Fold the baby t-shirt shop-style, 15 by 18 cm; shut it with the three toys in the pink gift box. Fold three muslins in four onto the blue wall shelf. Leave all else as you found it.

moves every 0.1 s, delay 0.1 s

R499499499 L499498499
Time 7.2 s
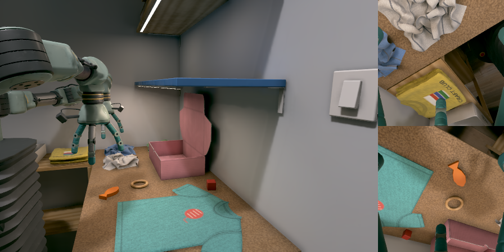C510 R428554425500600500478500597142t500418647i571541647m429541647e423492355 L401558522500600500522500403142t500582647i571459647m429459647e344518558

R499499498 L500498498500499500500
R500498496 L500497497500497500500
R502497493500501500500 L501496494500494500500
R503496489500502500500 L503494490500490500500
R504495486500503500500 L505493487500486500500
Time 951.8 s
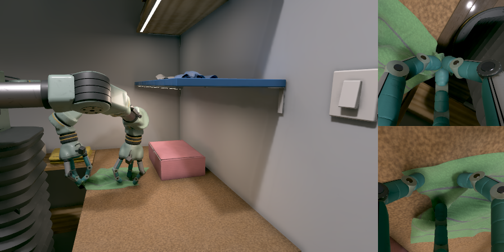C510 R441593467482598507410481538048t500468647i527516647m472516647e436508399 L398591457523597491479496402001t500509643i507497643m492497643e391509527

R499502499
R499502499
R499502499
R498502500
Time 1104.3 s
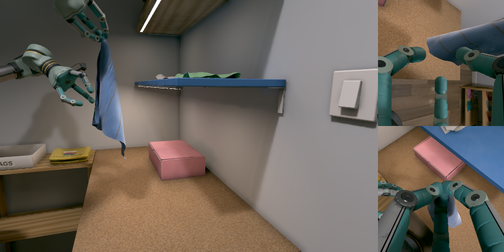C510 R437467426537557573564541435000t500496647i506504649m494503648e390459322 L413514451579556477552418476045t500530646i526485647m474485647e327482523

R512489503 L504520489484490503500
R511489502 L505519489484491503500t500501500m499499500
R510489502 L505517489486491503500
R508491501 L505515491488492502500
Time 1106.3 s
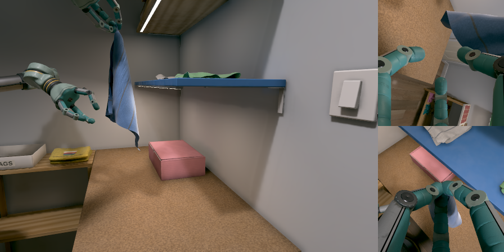C510 R445461428537557573564541435000t500496647i506504649m494503648e391458330 L417527444581553475558420518048t500532647i527484647m472484647e336496520

hold
hold
hold
hold
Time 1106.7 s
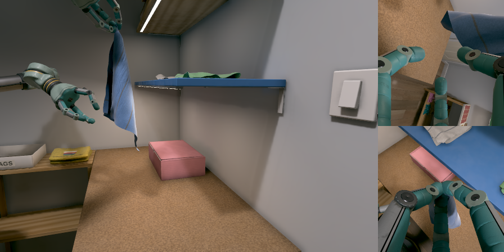C510 R445461428537557573564541435000t500496647i506504649m494503648e391458330 L417527444581553475558420518048t500532647i527484647m472484647e336496520

hold
hold
hold
hold
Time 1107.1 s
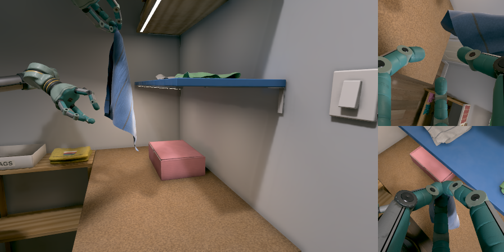C510 R445461428537557573564541435000t500496647i506504649m494503648e391458330 L417527444581553475558420518048t500532647i527484647m472484647e336496520

hold
hold
hold
hold
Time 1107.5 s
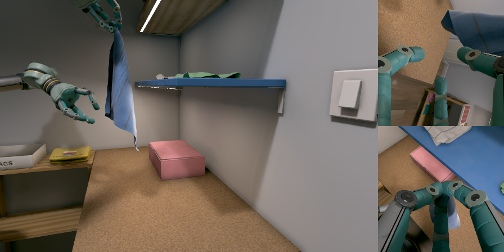C510 R445461428537557573564541435000t500496647i506504649m494503648e391458330 L417527444581553475558420518048t500532647i527484647m472484647e336496520

hold
hold
hold
hold
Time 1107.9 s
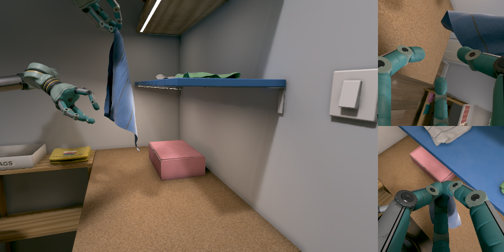C510 R445461428537557573564541435000t500496647i506504649m494503648e391458330 L417527444581553475558420518048t500532647i527484647m472484647e336496520

hold
hold
hold
hold
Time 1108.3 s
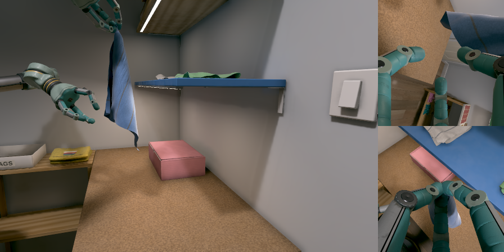C510 R445461428537557573564541435000t500496647i506504649m494503648e391458330 L417527444581553475558420518048t500532647i527484647m472484647e336496520

hold
hold
hold
hold
